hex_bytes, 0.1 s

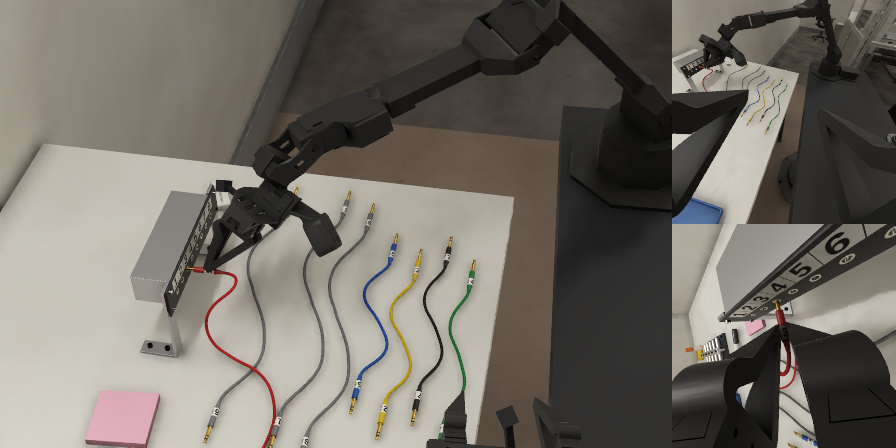R -205 1028 994, -62 69 -37, 18 58 79, 6. L 111 846 622, -1 31 95, 99 14 -4, 66. Camera 1130, -3 70 72, 100 5 0

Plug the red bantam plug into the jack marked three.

828800818800800800FFF800800800800800800000
